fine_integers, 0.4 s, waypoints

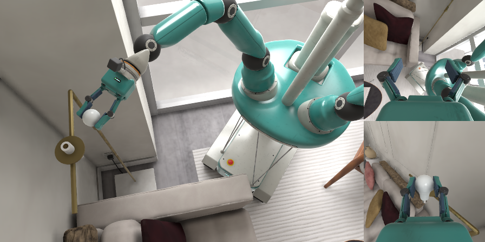R 686 -391 1423, 100 1 -9, 2 -98 17, 40. L 366 289 1335, 36 -72 -59, -67 -64 37, 96. Camera 800 -41 2063, -33 -23 -91, -56 83 -1
68576,-39079,142260,22315,2026,20406,4007,36583,28867,133506,22321,-7184,8274,9600

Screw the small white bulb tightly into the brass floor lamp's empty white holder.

75802,-42684,143568,21084,-340,22239,141,36616,28872,133495,22321,-7182,8246,9600
